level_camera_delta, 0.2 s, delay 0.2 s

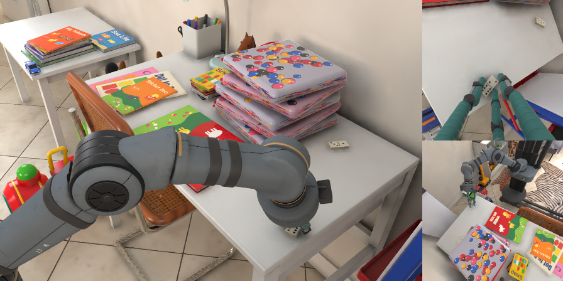R 176 630 552, 27 86 43, 45 -51 73, 37. Base. Camera 653, 0 61 79, 100 0 0

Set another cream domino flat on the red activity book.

R500505502500500500463 B500500500
